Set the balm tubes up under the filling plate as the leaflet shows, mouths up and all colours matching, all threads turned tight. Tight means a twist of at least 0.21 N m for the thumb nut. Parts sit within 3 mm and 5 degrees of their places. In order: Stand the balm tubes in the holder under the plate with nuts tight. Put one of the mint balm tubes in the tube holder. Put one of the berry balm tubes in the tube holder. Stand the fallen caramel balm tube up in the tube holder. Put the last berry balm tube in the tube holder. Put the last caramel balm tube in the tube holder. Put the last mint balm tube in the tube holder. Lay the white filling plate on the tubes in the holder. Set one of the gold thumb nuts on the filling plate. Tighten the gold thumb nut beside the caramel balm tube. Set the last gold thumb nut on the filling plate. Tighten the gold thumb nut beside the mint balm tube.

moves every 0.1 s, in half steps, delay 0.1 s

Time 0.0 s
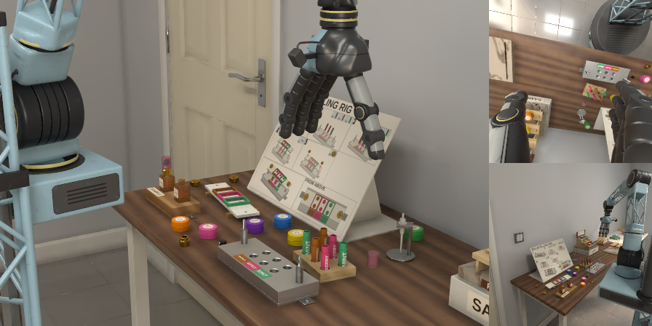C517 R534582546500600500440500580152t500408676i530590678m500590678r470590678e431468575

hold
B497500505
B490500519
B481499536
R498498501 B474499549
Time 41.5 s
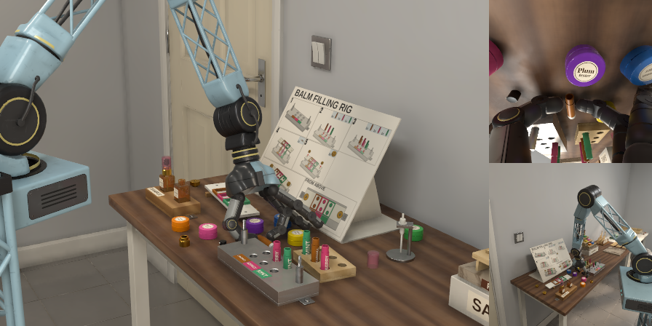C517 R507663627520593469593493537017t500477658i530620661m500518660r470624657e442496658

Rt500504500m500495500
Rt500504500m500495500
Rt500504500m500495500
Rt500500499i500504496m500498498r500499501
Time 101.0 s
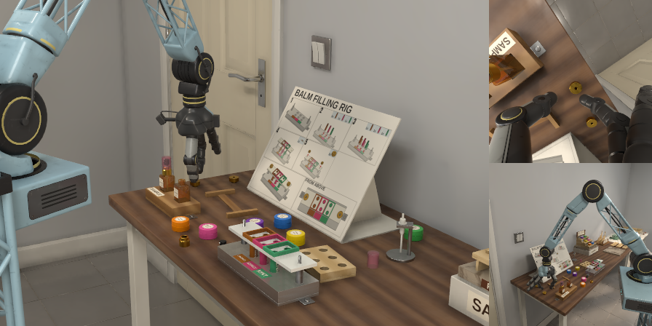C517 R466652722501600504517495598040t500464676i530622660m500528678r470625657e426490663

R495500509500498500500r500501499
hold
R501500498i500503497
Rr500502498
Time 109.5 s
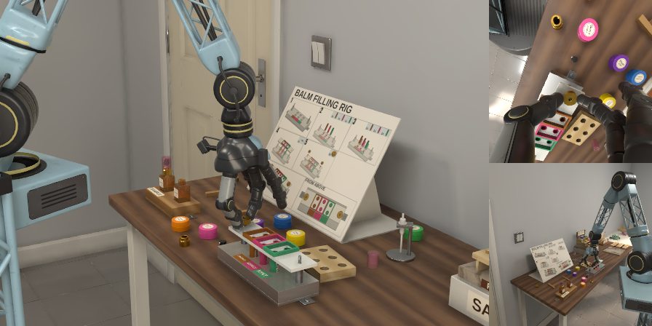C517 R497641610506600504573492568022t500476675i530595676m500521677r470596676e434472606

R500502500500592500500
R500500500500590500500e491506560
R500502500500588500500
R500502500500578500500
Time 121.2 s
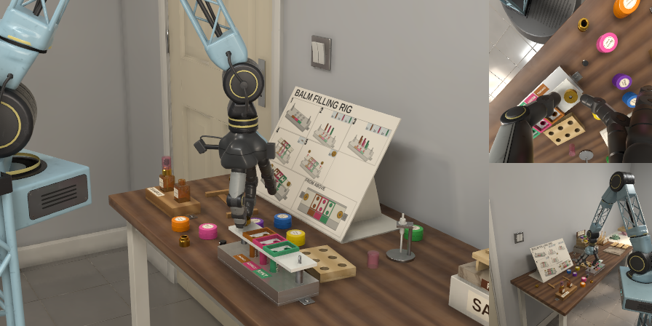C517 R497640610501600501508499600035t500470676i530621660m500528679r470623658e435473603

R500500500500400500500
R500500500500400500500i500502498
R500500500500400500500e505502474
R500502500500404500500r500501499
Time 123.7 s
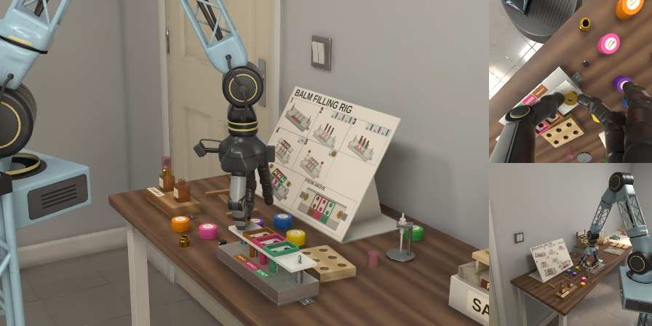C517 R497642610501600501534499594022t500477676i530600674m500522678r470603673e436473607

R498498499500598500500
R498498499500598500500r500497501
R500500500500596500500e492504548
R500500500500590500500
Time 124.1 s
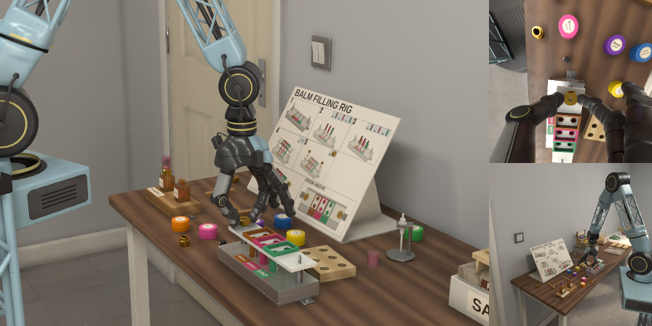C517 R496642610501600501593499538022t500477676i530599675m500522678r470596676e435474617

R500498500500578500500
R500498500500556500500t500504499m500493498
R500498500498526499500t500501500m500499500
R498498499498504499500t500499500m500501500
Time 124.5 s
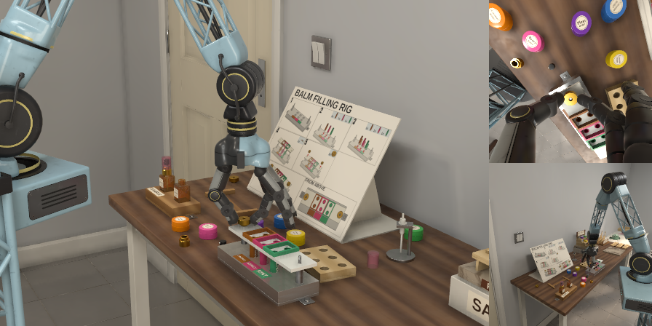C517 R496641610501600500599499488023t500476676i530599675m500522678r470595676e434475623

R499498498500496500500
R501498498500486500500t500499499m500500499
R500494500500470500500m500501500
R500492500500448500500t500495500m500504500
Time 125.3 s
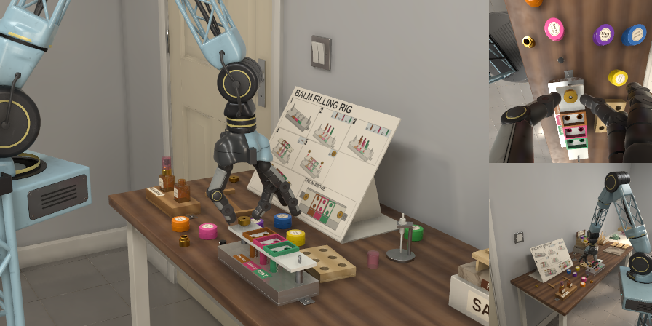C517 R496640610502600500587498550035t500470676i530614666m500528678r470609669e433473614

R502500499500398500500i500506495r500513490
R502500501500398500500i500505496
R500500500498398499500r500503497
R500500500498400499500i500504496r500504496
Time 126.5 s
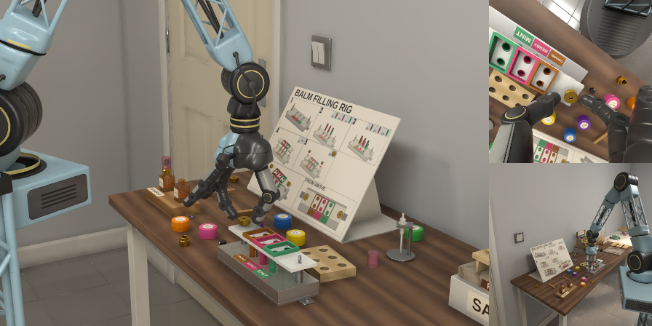C517 R497640610499600500411499545034t500470676i530621660m500528678r470621661e438473594

R499506502500482500500i500504496m500494500
Rt500504500m500499500
Rt500504500
Rt500504500
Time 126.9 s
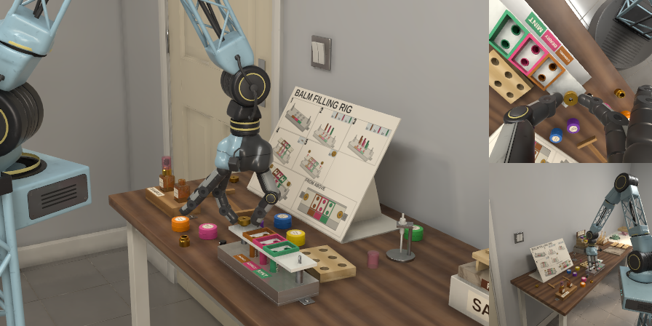C517 R497641610499600500404499529025t500475676i530620661m500524679r470625657e439474592

R500500500500502500500t500502499i500504496m500493498r500499501
R500500500500516500500t500504498i500501499m500487496r500496503
R500498500500534500500t500507497i500497503m500484494r500493506
R500498500500558500500i500494505m500485495r500493506
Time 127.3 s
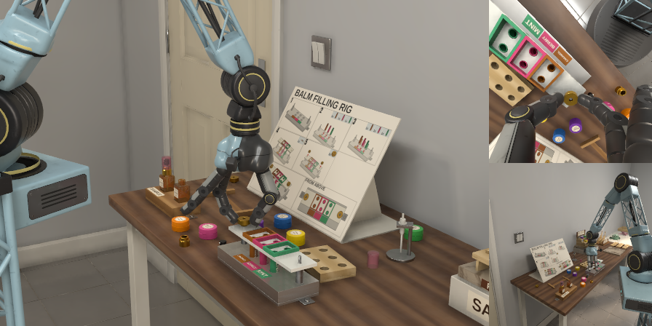C517 R497641610499600500409499541023t500476675i530617663m500523678r470621660e439474594

R500498500501578498500i500493505r500492506
R500498500501590498500t500507498i500494505r500492506
R500498500500596500500i500495503r500492506
R500500500502598501500i500496502r500492505
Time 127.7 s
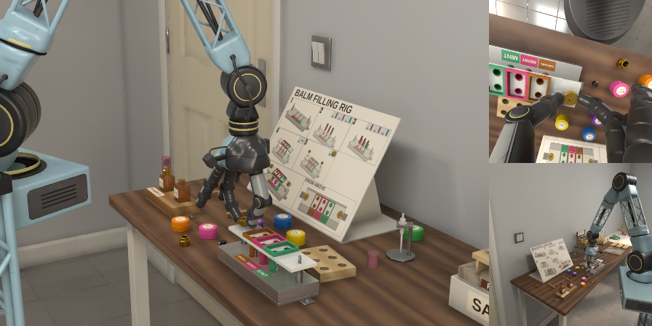C517 R497641610500600501452499588022t500476675i530610669m500522678r470612667e437473600

R500498500500598500500
R501498498500600500500
R500500500500600500500r500494503
R500498500500598500500r500493504
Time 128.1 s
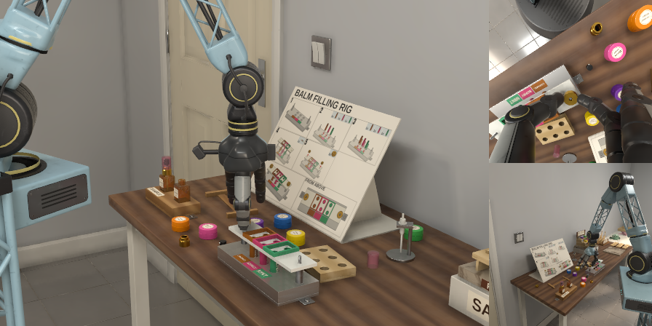C517 R497642610501600501516499599022t500476676i530602674m500522678r470605671e437473605

R500498500500598500500
R500500500500598500500r500495502
R500500500501598498500
R500498500501598498500
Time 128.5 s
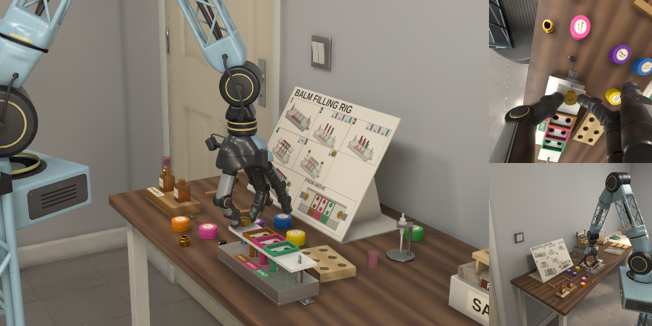C517 R497642610501600500579499562022t500476676i530602674m500522678r470597675e435474613

R498498499502596501500t500508497r500498501
R500500500502586501500e494506542
R500498500500570500500t500506498i500506497m500489496
R500498500498540499500t500502499i500502499m500496499r500501500
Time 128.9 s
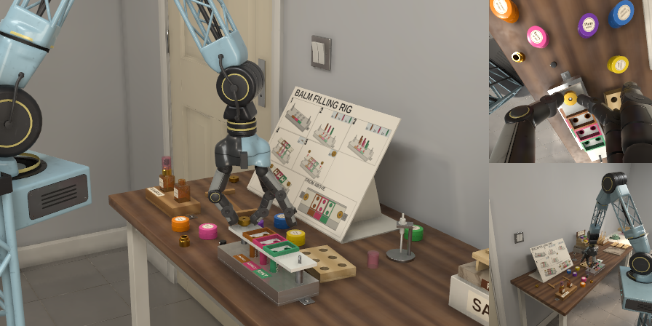C517 R497641610502600500600498493022t500476676i530603674m500522678r470595676e434475623

Rt500499500i500499500m500501500r500501499
R498498499500498500500i500497502
R498496499500492500500m500501500
R500494500500478500500t500499500i500497502m500501500
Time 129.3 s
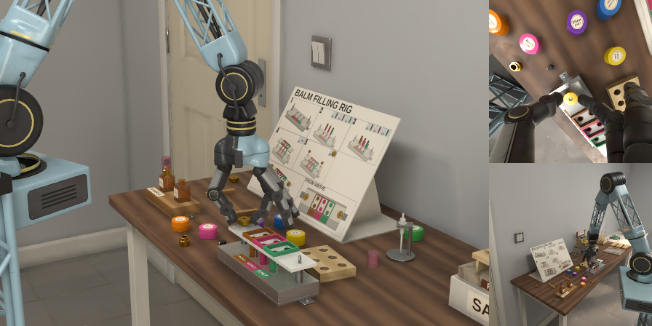C517 R496641610502600499599498488026t500475676i530603674m500524679r470596676e434475624

R500494500500460500500t500497500i500504498m500503500r500506497
R500494500500438500500t500495500i500510494m500505499r500512494
R501494498500418500500t500496500i500512492m500504499r500515491
R501494498500408500500i500515489m500502500r500516490
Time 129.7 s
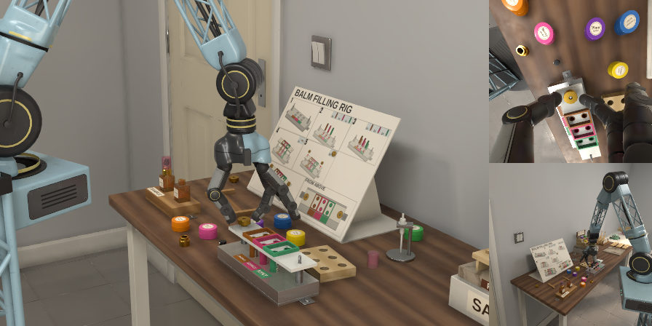C517 R497640610502600500594498533033t500471676i530609669m500528678r470606670e433473618

R500498500500404500500i500512490r500513491
R500500500498402499500i500510492r500510493
R500500500498402499500i500505496r500508494
R500500500499402502500i500505496
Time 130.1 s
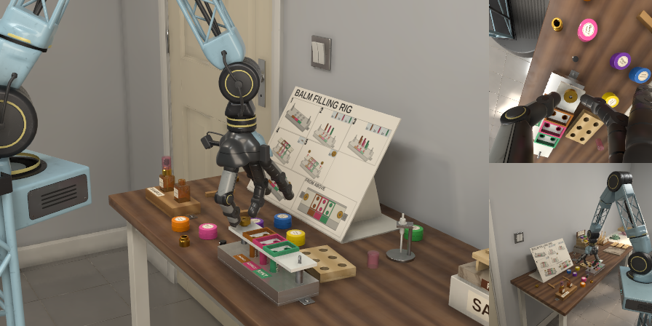C517 R496640610502600501547499588035t500470676i530620661m500528678r470622660e434472610

R502500499499402502500i500504496r500503497
R502500499500400500500r500501499
R500500500500398500500i500503497
R500500500500398500500i500505496
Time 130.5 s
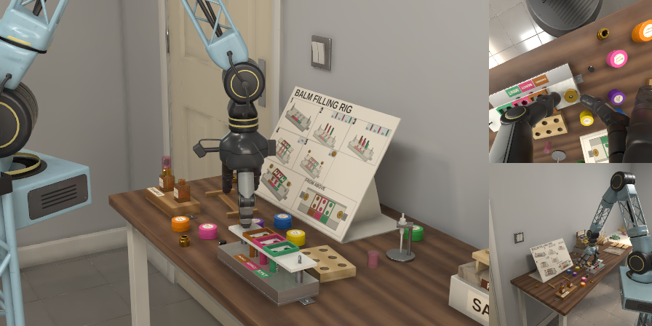C517 R497640610500600501473499596035t500470676i530621661m500528678r470625657e435473602

R500500500500398500500
R500500500500402500500i500503497e505502474
R500502500500412500500
R501506502500426500500t500502500m500497500
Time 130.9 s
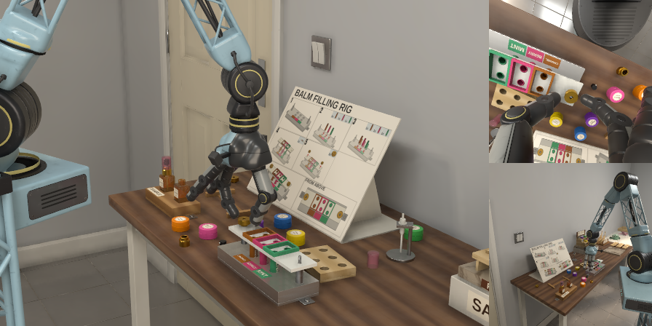C517 R497640610499600501420499560035t500470676i530625657m500528678r470625657e436473597

R502508501500448500500t500505500m500494500
R500508500500468500500
R499504502500486500500t500505500m500494500
Rt500505500m500500499
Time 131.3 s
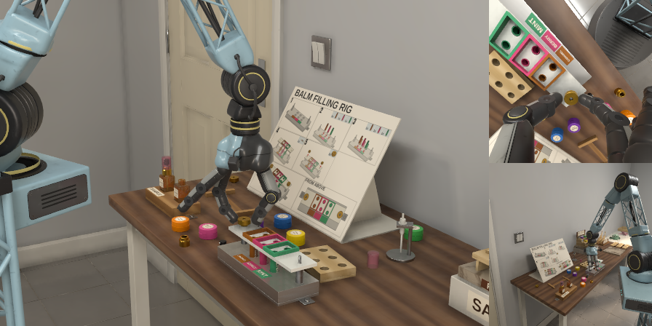C517 R497641610499600500404499528027t500474676i530625657m500524679r470625657e439474593

Rt500505500
Rt500502499i500499501m500494498r500499501
R500500500500506500500t500504498i500494505m500487497r500494505
R498500499500520500500t500506497i500493506m500483495r500493506
R501500498500540500500t500507497i500492506r500492506
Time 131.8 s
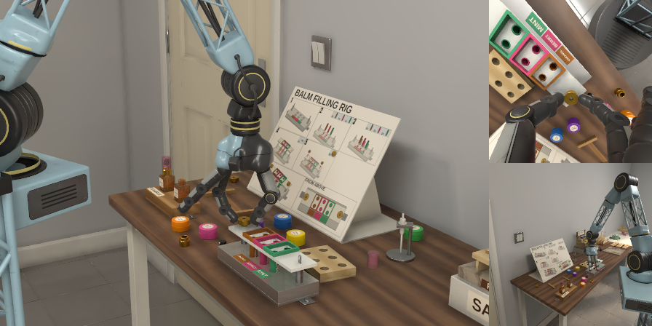C517 R497641610499600500405499532023t500476676i530622659m500523678r470621660e439474594

R501500498500564500500i500492506r500492506
R501500498500584500500i500492506r500492506
R501500498500594500500i500492505r500492505
R501500498500598500500i500492505r500492505
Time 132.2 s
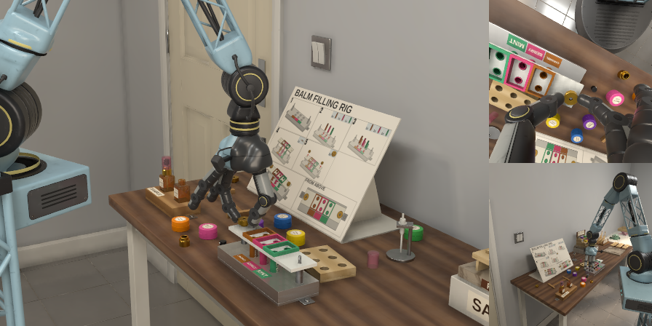C517 R497641610499600501427499568022t500477675i530613666m500522678r470613666e438474597

R500500500500600500500i500492505r500492505
R500500500500600500500i500492505r500492505
R500500500500600500500i500492505r500492504
R499500498500600500500i500493504m500486496
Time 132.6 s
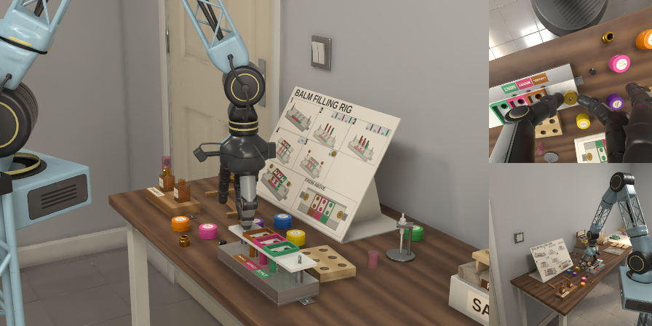C517 R497641610500600501502499600022t500476675i530602673m500522678r470602673e436473606

R498500499500598500500r500496502
R500500500500598500500i500498501r500496501
R500500500500600500500e493504546
R498500499501600498500
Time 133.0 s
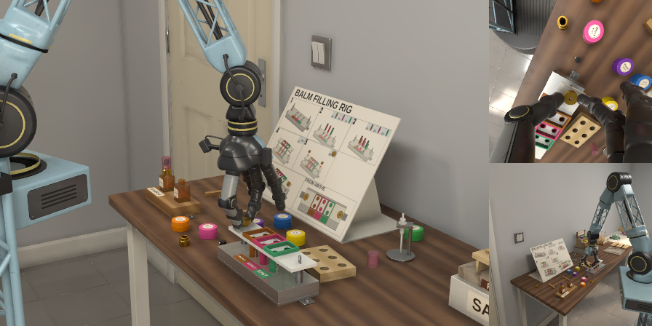C517 R497641610501600501563499578022t500476675i530597676m500522678r470596676e435474612

R498500499501598498500
R500500500500594500500
R500500500500582500500
R500500500500562500500t500505499m500491497
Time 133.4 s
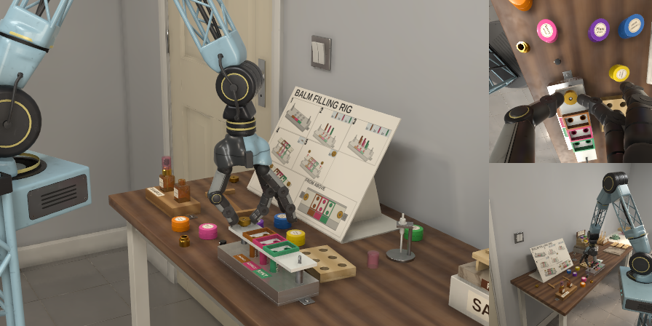C517 R497641610502600500599498515022t500476675i530597676m500522678r470594676e434475621

R499500498500530500500t500501500m500498500
Rt500500499m500501500
R498498499500496500500t500500499m500501500
R500498500500490500500t500499500m500501500
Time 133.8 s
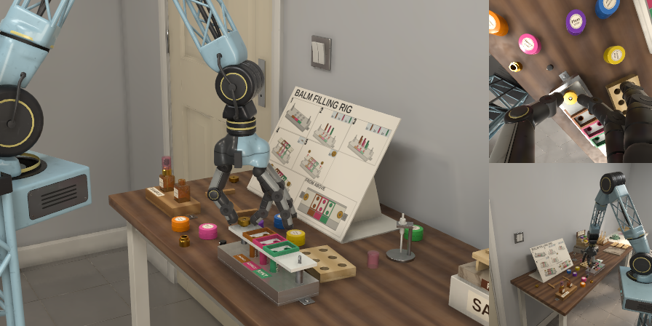C517 R496641610502600499599498486024t500475675i530597676m500523679r470594676e433475625

R500494500500474500500
R500492500500454500500t500496500i500503498m500504499r500504498
R500492500500430500500t500496500m500505499
R502494501500414500500t500497500i500507496r500508496
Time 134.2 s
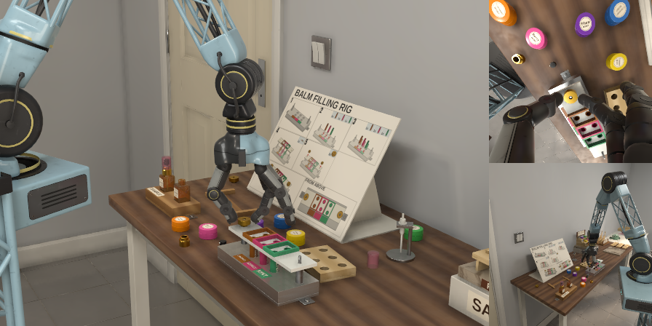C517 R496640610502600500600498506028t500474675i530597675m500525679r470595675e433474622

R501498498499406502500i500515491m500502500r500517491
R500500500498404501500i500518488r500516491
R502500501498402499500t500499500i500516489r500517489e505496470
R500498500500402500500i500511491r500511492
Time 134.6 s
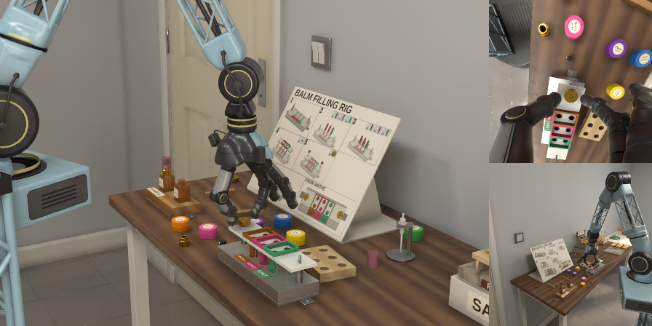C517 R497640610501600500567499575034t500471675i530614665m500529678r470613666e434473612

R501500498500402500500t500499501i500507494r500509493
R501500498500402500500
R500500500500402500500r500503497
R502500501500400500500
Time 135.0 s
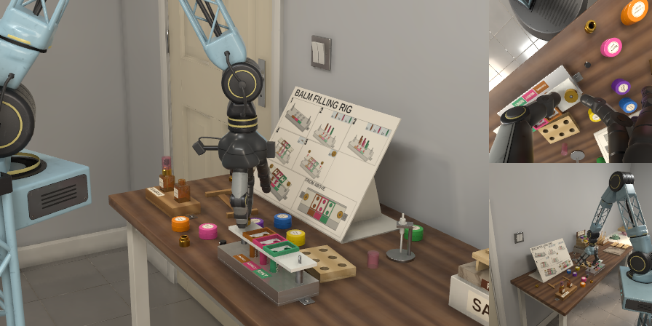C517 R497640610501600501507499600035t500470676i530623658m500529678r470623658e435472606

R502500501499398502500i500501499
R500500500499398502500
R500500500500402500500
R500504500500412500500e506504479
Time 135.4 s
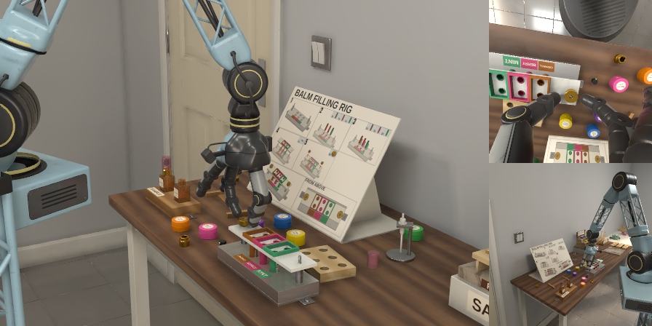C517 R497640610499600501436499577035t500470676i530624657m500529678r470624657e436473598

R501508502500430500500t500504500m500497500
R501508502500452500500t500506500m500494500
R501506498500474500500t500506500m500495500
R500504500500490500500t500506500m500495500
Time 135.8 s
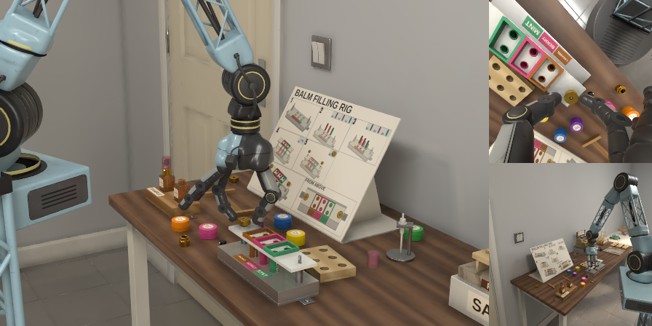C517 R497641610499600500405499532030t500473676i530624657m500526678r470624657e438474594

Rt500502499m500498499
Rt500503498i500497503m500494498r500497503
Rt500506497i500494505m500489496r500494505
R500500500501508498500t500507498i500493506m500487496r500492506
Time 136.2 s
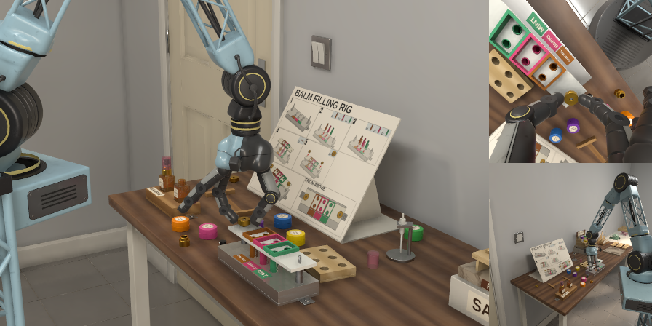C517 R497641610499600500404499528024t500476676i530624657m500524678r470624657e439474594

R500498500501524498500t500507498i500492506m500487496r500492506
R500498500500546500500i500492506r500492506
R500500500500568500500i500492506r500492505
R500500500500586500500i500492505r500492505
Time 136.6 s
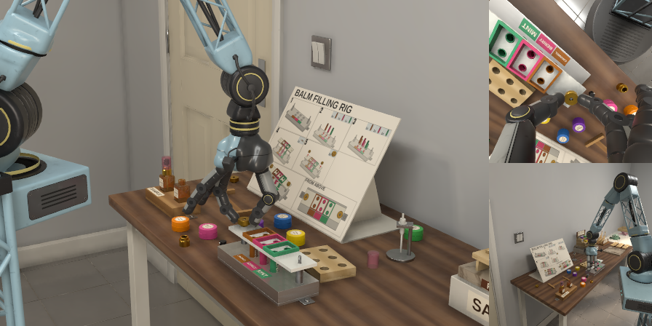C517 R497641610499600500414499551022t500478675i530613666m500523678r470613666e438474597

R498500499500596500500i500492505r500492505
R500500500502598501500i500492505r500493504
R500500500502598501500i500492505r500492504
R500500500500600500500i500491504r500493504
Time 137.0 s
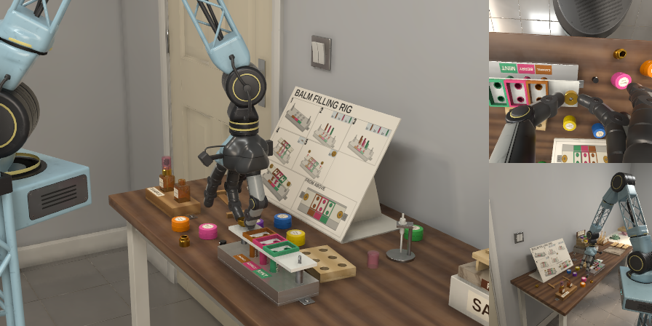C517 R497641610500600501460499592022t500477675i530605671m500523678r470604671e437473602

R500500500500600500500
R500498500500600500500i500495502r500495503
R500500500500600500500e493500544
R500500500500598500500
